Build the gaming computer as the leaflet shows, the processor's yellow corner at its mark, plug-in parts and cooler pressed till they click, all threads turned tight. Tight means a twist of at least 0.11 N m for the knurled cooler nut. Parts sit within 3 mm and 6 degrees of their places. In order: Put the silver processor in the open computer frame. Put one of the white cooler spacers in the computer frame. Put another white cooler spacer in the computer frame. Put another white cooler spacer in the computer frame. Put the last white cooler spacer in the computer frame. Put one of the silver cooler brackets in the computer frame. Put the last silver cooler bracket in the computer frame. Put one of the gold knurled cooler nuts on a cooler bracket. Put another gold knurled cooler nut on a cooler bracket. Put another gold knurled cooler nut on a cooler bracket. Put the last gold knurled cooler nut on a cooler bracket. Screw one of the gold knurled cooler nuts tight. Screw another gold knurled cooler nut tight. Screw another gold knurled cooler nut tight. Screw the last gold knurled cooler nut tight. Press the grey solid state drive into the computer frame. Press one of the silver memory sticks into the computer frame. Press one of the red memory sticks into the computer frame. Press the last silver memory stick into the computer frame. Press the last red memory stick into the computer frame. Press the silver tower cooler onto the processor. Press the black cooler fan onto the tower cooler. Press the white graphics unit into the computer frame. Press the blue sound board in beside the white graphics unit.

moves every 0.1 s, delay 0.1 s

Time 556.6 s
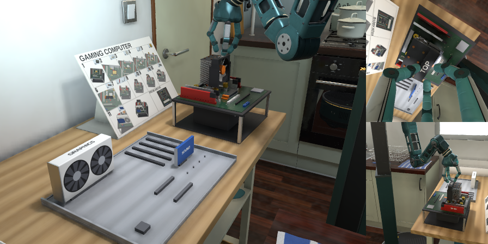C524 R532554523493600504584508446034t500476653i521512653m477513652e573538464

Rt500506500i495497500m504498500
R499500501t500506500i495497500m504498500
R499500501t500506500i495497500m504497500
Rt500506500i495497500m504497500
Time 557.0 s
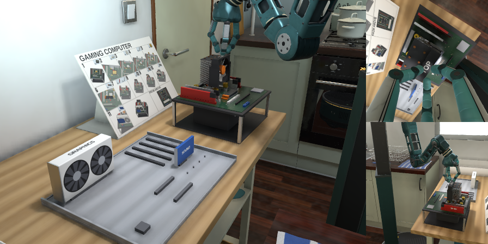C524 R531554523493600504584508446020t500484653i516509653m482511653e572538464

R498500500t500506500i495497500m504497500
Rt500506500i494497500m505497500
Rt500506500i494497500m505497500
R499500500i494497499m505497500
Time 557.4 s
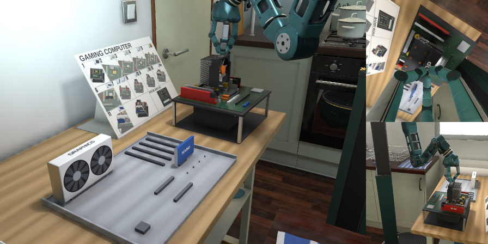C524 R531554524493600504584508446007t500491653i510506653m487508653e572537464

R499503500t500503499m505497500
R499505500m505497500
R500506500m505497500
R500506500t500506497i493496496m504497497
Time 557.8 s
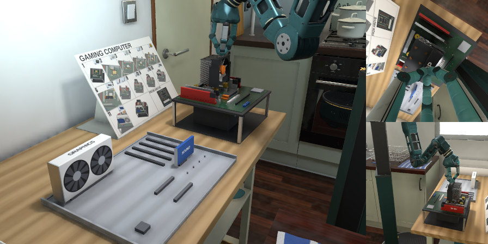C524 R531555524493600504584508446000t500493654i507504654m491505653e572538464

R501506500i492496496m505497496
R500506500
hold
R499505499
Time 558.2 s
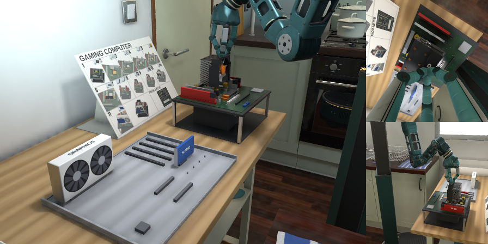C524 R531556524493600504584508446000t500493653i506504653m492504653e573538463

Rt500505497i494497497
hold
hold
R499507499i495497497
R499510499t500504497
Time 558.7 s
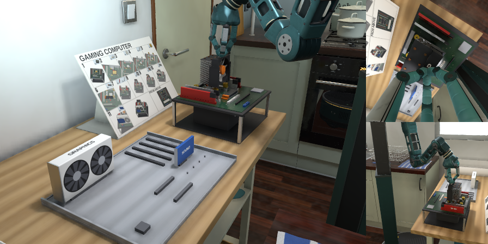C524 R531556524493600504584508446000t500493653i506504653m492504653e573538463

R500512499
R500514499t500504498i495497498
hold
R499512499t500504498i496498498
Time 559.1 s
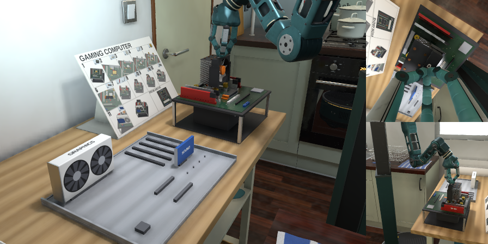C524 R531557524493600505584509446000t500493652i506504652m493504652e573538462

R499510499
R499508499
R499505499t500503498i496498499
R499503499
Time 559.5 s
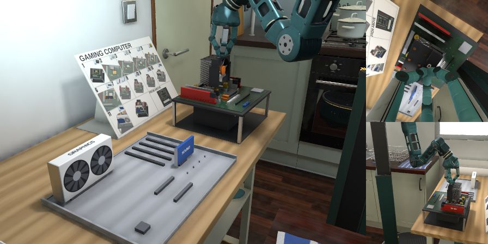C524 R531557524493600504584508446000t500493652i507504652m493504652e573538463

hold
hold
R499489498501497501500t500503498i497498498m504498498
R496477496502492503500t500494500i505503500m497502500
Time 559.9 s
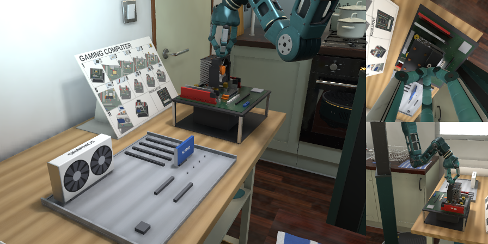C524 R531557524493600504584508446000t500492652i507504652m493504652e573538463

R487475486505482509500t500478501i519511501m484509501
R479485474508472514500t500470501i527516501m475514501
R475496468511467515500t500474500i524514501m478513501
R474504467513465513500t500487499i514508499
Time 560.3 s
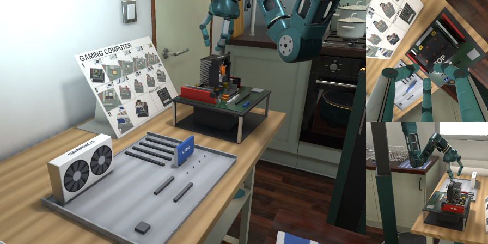C524 R524548517478597509594524475044t500468653i526515653m476514653e574538462

R474508469515464510500i505503499
R475508472516464509500
R477508475517465508500i499500500
R479508476519466507500t500501500
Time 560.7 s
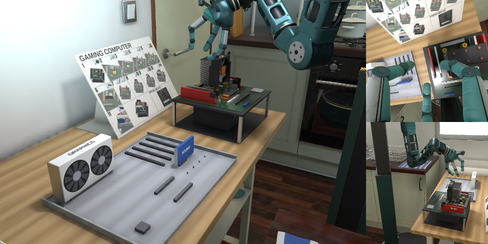C524 R513551504458590514588536530062t500460652i535520652m467519653e577541453

R481507477520466506500
R482506477521467505500
R482506478523468504500t500501500i499499500
R481507479524469504500
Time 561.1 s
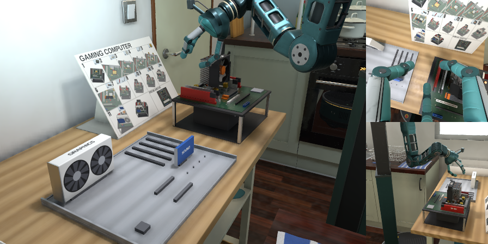C524 R504554495445582516559525576061t500461652i534520652m467519653e578541449

R482507480525469503500
R483507480526470502500
R483506480527471502500
R483506480528472501500
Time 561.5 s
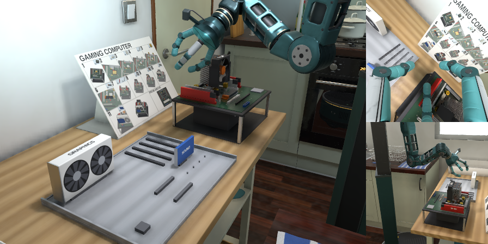C524 R496556486434573518520493598060t500462652i533519652m467519653e577541448

R484506481529473500500
R484506481529473499500
R484506481529473498500
R483505481530474497500
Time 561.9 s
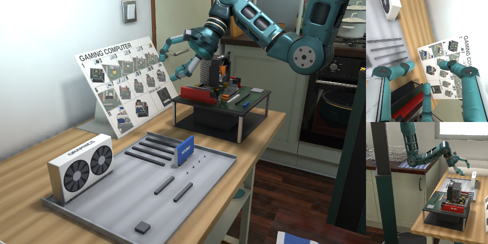C524 R489559478427565520482453586060t500462652i533519652m467519653e576541446

R484505481530475496500
R484505481530475495500
R484505481530475494500
R484504482530475493500
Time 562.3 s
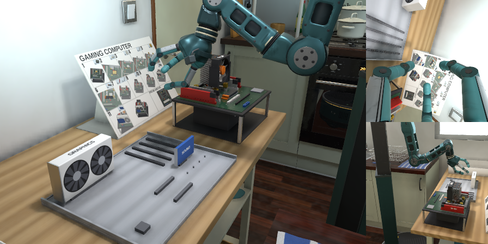C524 R482561470423561520452425547060t500462652i533519652m467519653e573541444

R484504482529475491500
R485505482529475490500
R484504482528475490500
R484504482528474489500
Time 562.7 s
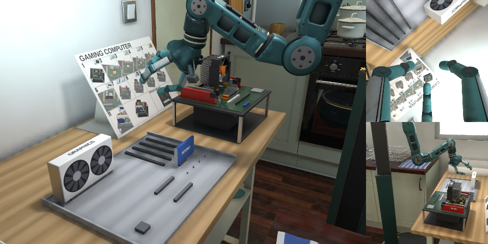C524 R476563463425563518435425492060t500462652i533519652m467519653e568540442

R484504481527473488500
R485504481526473487500
R484504482524472487500
R484504482523471487500
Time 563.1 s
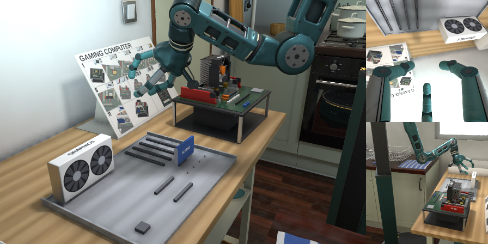C524 R469565455430570515437450441060t500462652i533519652m467519653e561539439

R484504481522470487500
R483504480521470486500
R483505480520469486500
R482505480518468487500
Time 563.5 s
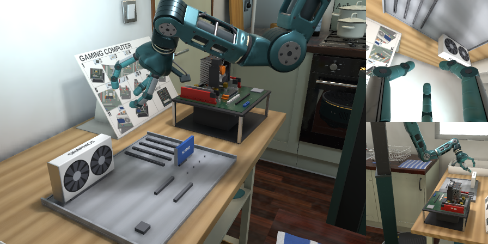C524 R462567447441580510464484408060t500462652i533519652m467519653e554536435

R482506479516466487500
R481505478515465487500
R480506477513465487500
R479506476511464487500
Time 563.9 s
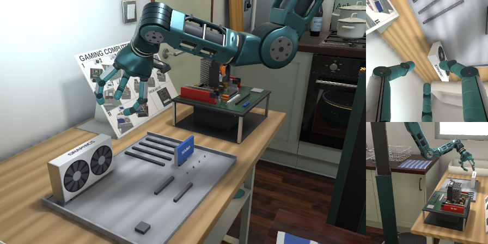C524 R454570438454589503512510401060t500462652i533519652m467519653e547533432

R477507475508464487500
R475508473506464487500
R473509470503464487500
R472509469500466487500
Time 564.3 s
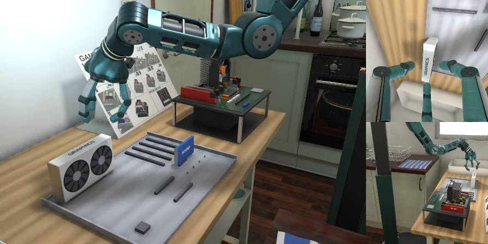C524 R445573426474596495562513422060t500462652i533519652m467519653e537527429

R476507475498473489500
R483505482498483492500
R492503490498492496500
hold
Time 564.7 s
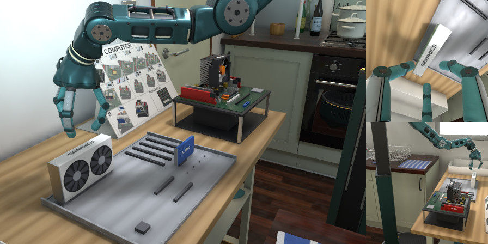C524 R436576417492599488585501448060t500462652i533519652m467519653e522514427

hold
hold
R500500500500500500500
hold
